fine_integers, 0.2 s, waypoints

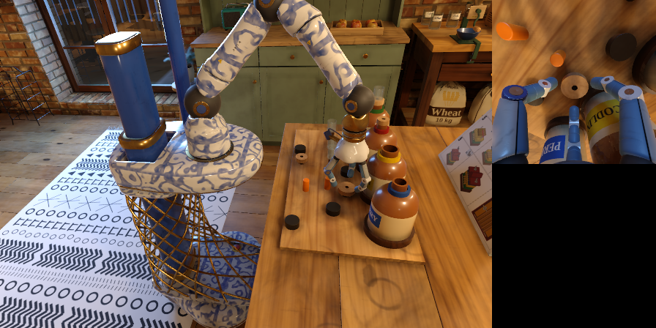R 510 -91 61, 0 1 -100, 97 23 1, 58, tips 0 -37 146, 32 19 146, -32 19 146. Base. Camera 399 -843 657, -19 79 -58, 98 19 -8
50998,-9088,6084,-19455,-24644,-156,5828,0,-3717,14629,3230,1883,14648,-3176,1871,14628,0,0,0

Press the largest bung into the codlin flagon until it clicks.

51054,-8968,5203,-19449,-24658,-160,5374,0,-3417,14629,2930,1683,14648,-2875,1721,14628,28,-6,-9
